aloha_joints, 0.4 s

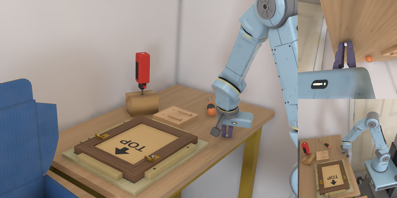R joints -1 17 -25 135 -25 20 59, 398 -175 0, 11 -29 -95, 93 37 0, 7. Torso joints 420. Camera -101 826 543, 59 -72 -37, -77 -64 2
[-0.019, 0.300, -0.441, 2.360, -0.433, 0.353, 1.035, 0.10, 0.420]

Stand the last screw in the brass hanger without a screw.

[-0.022, 0.290, -0.442, 2.355, -0.438, 0.372, 1.028, 0.00, 0.420]
